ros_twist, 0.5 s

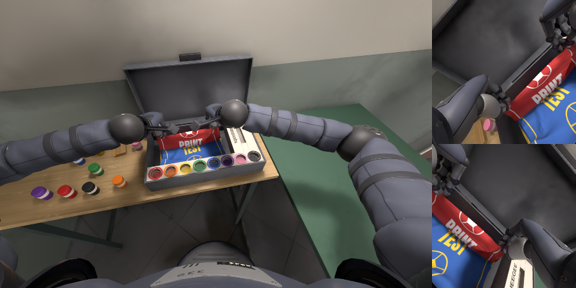R 563 13 107, 18 3 -98, 91 38 18, 0, tips 12 46 123, 23 53 126, 3 56 126, -13 47 122, -28 49 109. L 525 202 107, 18 3 -98, -98 -1 -18, 0, tips 15 -39 124, 21 -52 126, 4 -48 124, -12 -47 122, -28 -49 109. Base. Head 0 52. Camera 125 0 557, 62 0 -79, 0 -100 0

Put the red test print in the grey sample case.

right_twist: {linear: {x: -0.059, y: -0.012, z: -0.043}, angular: {x: -0.04, y: 0.16, z: 0.01}}
right_gripper: {position: 0.000}
right_thumb: {thumb_x: 0.000, thumb_y: 0.000, thumb_z: 0.000}
right_index: {index_x: 0.000, index_y: 0.000, index_z: 0.000}
right_middle: {middle_x: 0.000, middle_y: 0.000, middle_z: 0.000}
right_ring: {ring_x: 0.000, ring_y: 0.000, ring_z: 0.000}
right_little: {little_x: 0.000, little_y: 0.000, little_z: 0.000}
left_twist: {linear: {x: -0.058, y: -0.011, z: -0.043}, angular: {x: -0.03, y: 0.16, z: 0.00}}
left_gripper: {position: 0.000}
left_thumb: {thumb_x: 0.000, thumb_y: 0.000, thumb_z: 0.000}
left_index: {index_x: 0.000, index_y: 0.000, index_z: 0.000}
left_middle: {middle_x: 0.000, middle_y: 0.000, middle_z: 0.000}
left_ring: {ring_x: 0.000, ring_y: 0.000, ring_z: 0.000}
left_little: {little_x: 0.000, little_y: 0.000, little_z: 0.000}
cmd_vel: {linear: {x: 0.000, y: 0.000}, angular: {z: 0.000}}
head: {pan: 0.00, tilt: 0.00}
